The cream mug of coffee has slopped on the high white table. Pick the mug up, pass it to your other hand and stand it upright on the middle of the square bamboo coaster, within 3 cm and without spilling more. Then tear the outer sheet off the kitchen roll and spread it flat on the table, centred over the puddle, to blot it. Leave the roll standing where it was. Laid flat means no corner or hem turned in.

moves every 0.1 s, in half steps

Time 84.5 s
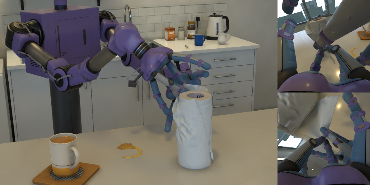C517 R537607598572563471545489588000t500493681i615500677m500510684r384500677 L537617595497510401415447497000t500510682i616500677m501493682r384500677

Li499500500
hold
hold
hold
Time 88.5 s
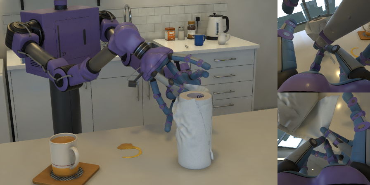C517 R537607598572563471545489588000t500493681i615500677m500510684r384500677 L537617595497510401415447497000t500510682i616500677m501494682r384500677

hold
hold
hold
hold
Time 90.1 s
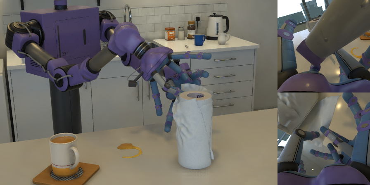C517 R537607598572563471545489588047t500467679i643500660m500533679r355500658 L537617595497510401415447497000t500510682i616500677m501494682r384500677

hold
hold
hold
hold
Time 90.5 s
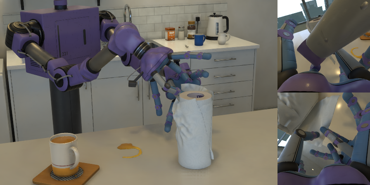C517 R537607598572563471545489588046t500467679i643500660m500533679r355500658 L537617595497510401415447497000t500510682i616500677m501494682r384500677

hold
hold
R498498500
R492494499
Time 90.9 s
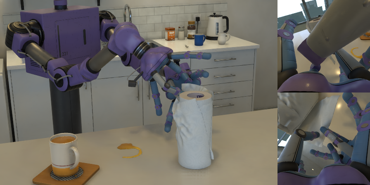C517 R537606598572563471545489588046t500467679i643500660m500533679r355500658 L537617595497510401415447497000t500510682i616500677m501494682r384500677

R486488500
R480482501
R474476502
R468472501
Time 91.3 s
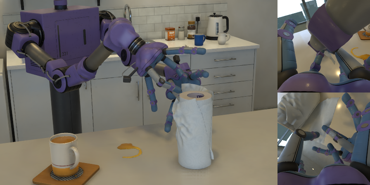C517 R532602598572563471545489588046t500467679i643500660m500533679r355500658 L537617595497510401415447497000t500510682i616500677m501494682r384500677

R467472497500500500500
R468472493
R471468485498502498500
R473466472493506497500
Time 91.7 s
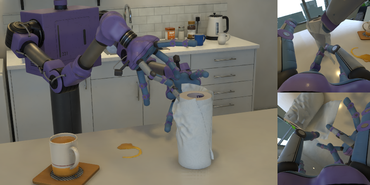C517 R525595596572562469547490588046t500467679i643500660m500533679r355500658 L537617595497510401415447497000t500510682i616500677m501494682r384500677

R477466457491508493500
R483468446488510492500
R489472437487510492500
R501476435487510494500
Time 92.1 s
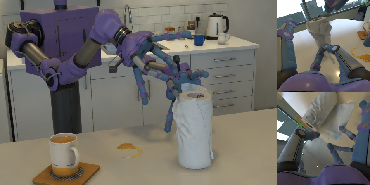C517 R522588583573555459552495585046t500467679i643500660m500533679r355500658 L537617595497510401415447497000t500510682i616500677m501494682r384500677

R513486433489510494500
R523496431489510494500
R529504432491508493500
R534508437491508495500
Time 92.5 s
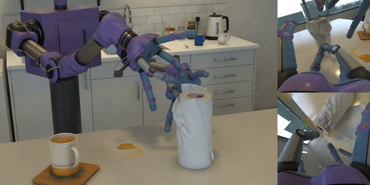C517 R527588568572550452557498582046t500467679i643500660m500533679r355500658 L537617595497510401415447497000t500510682i616500677m501494682r384500677

R535510445493506495500
R533514456495504497500
R527514467496504499500
R523514478
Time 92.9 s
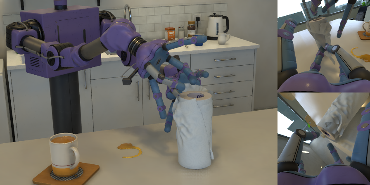C517 R534590559572547449559500581046t500467679i643500660m500533679r355500658 L537617595497510401415447497000t500510682i616500677m501494682r384500677

R518512487
R511508492
R506504497
hold
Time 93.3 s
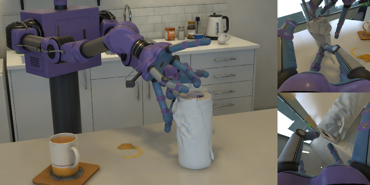C517 R536592558571547448559500581046t500467679i643500660m500533679r355500658 L537617595497510401415447497000t500510682i616500677m501494682r384500677

hold
hold
hold
hold
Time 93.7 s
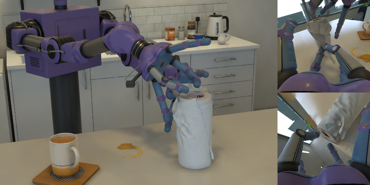C517 R536592558571547448559500581046t500467679i643500660m500533679r355500658 L537617595497510401415447497000t500510682i616500677m501494682r384500677

hold
hold
hold
hold
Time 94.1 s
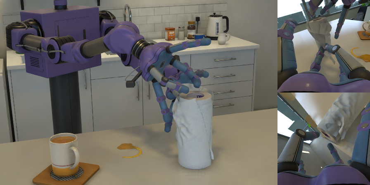C517 R536592558571547448559500581046t500467679i643500660m500533679r355500658 L537617595497510401415447497000t500510682i616500677m501494682r384500677

hold
hold
hold
hold
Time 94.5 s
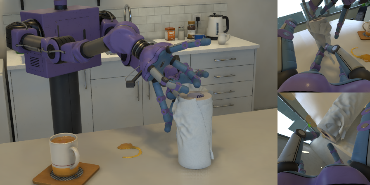C517 R536592558571547448559500581046t500467679i643500660m500533679r355500658 L537617595497510401415447497000t500510682i616500677m501494682r384500677

hold
R500502500
R500506500
R500510500
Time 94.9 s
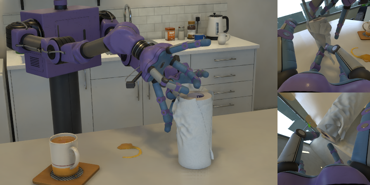C517 R536593558571547448559500581046t500467679i643500660m500533679r355500658 L537617595497510401415447497000t500510682i616500677m501494682r384500677

R500514500
R500514500
R498512500
R496512501
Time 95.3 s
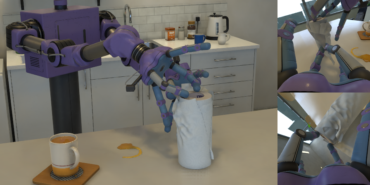C517 R536595558571547448559500581046t500467679i643500660m500533679r355500658 L537617595497510401415447497000t500510682i616500677m501494682r384500677

R496514503
R496516503
R496518503
R498516500
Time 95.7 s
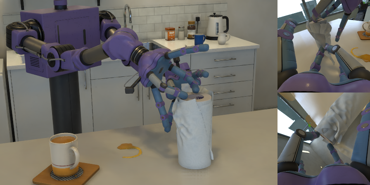C517 R535596559572546447559500581045t500468679i643500660m499533679r355500658 L537617595497510401415447497000t500510682i616500677m501494682r384500677

R498514500
hold
hold
Rm502500500
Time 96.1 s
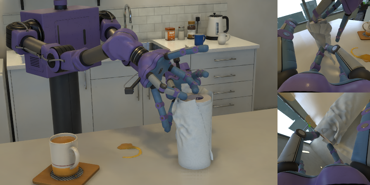C517 R535597558572546447559500581045t500467679i643500660m499533679r355500658 L537617595497510401415447497000t500510682i616500677m501494682r384500677

hold
Rt500499500
Rt500499501
Rm503501501
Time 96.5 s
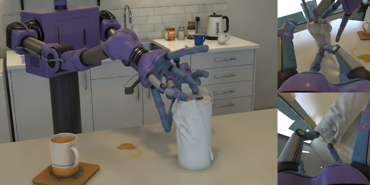C517 R535597559572546448559500581045t500467679i643500660m499532679r355500658 L537617595497510401415447497000t500510682i616500677m501494682r384500677

hold
hold
hold
hold
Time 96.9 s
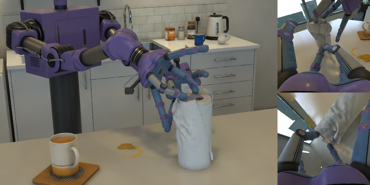C517 R535597559572546448559500581045t500467679i643500660m499532679r355500658 L537617595497510401415447497000t500510682i616500677m501494682r384500677

Rm503502500
hold
Rt500500499m504502500
hold
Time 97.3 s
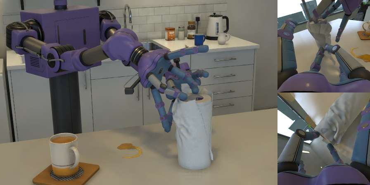C517 R535597559572546448559500581046t500467679i643500660m499533678r355500658 L537617595497510401415447497000t500510682i616500677m501494682r384500677

hold
hold
Rm504502501
hold
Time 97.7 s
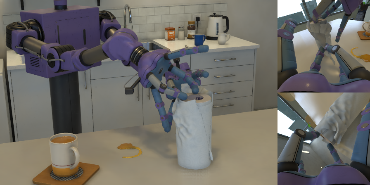C517 R535597559572546448559500581046t500467678i643500660m499533678r355500658 L537617595497510401415447497000t500510682i616500677m501494682r384500677

R500510500i503500498m503501500
Rt500503499i501500499m501495498r502500502
Rt500506497i496500503m501491496r506500505
Rt500507497i492500506m501489496r508500506
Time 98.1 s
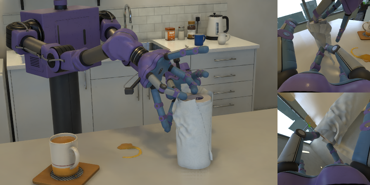C517 R535597558572546448559500581038t500470677i642500661m500527676r358500661 L537617595497510401415447497000t500510682i616500677m501494682r384500677

Ri492500506r508500506
Rt500496503i505500496m500507504r495500496
Rt500493504r494500495
Rt500492504m500511504r493500495
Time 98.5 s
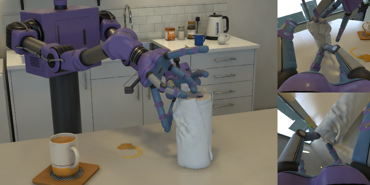C517 R534596559571546447559500581035t500471677i645500659m498526677r357500659 L537617595497510401415447497000t500510682i616500677m501494682r384500677

Rt500492503m502510503r497500497
Rt500492503m502511503
Rt500491504m503511504
Rt500491504m503512504r496500496
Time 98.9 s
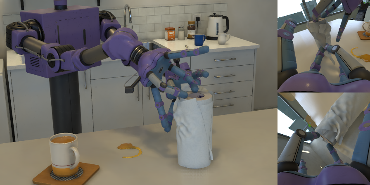C517 R535596559572546448559500581044t500468679i646500658m499531678r359500662 L537617595497510401415447497000t500510682i616500677m501494682r384500677

Rt500492503r495500496
Rm503509503
Rm503510503r496500496
Rr499500499
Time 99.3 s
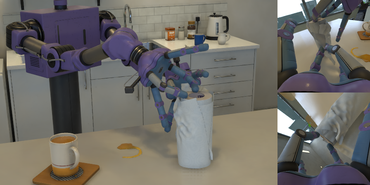C517 R535596559572546447559501581045t500468679i646500658m499532678r354500658 L537617595497510401415447497000t500510682i616500677m501494682r384500677

Rm503510504
Rt500494502
hold
Rt500501500m505503501
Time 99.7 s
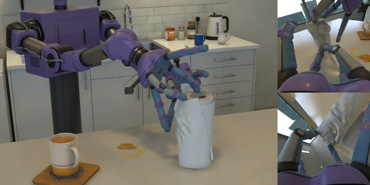C517 R535597559572546448559500581058t500461681i646500658m497538680r354500658 L537617595497510401415447497000t500510682i616500677m501494682r384500677

Rm506502501
Rt500504499m507501501
Rt500504498m508499500
Rt500505498m509498500
